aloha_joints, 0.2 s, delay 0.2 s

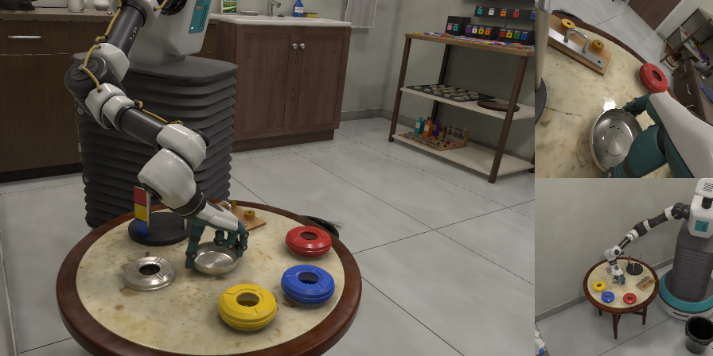R joints 20 54 70 92 -72 -79, 438 -511 527, 1 1 -100, 59 81 2, 92, tips 14 -8 124, 24 100 126, 6 98 126, -10 43 56, -22 42 51. Torso joints 138. Base. Camera 791 -1237 1030, -30 87 -38, 93 35 6
[0.347, 0.945, 1.218, 1.604, -1.250, -1.378, 0.96, 0.014, -0.008, 0.124, 0.024, 0.100, 0.126, 0.006, 0.098, 0.126, -0.010, 0.043, 0.056, -0.022, 0.042, 0.051, 0.138, 0.000, 0.000, 0.000]

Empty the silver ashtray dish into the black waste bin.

[0.347, 0.945, 1.219, 1.603, -1.250, -1.376, 0.82, 0.015, -0.003, 0.125, 0.024, 0.097, 0.126, 0.006, 0.095, 0.126, -0.010, 0.043, 0.056, -0.021, 0.041, 0.051, 0.138, 0.000, 0.000, 0.000]
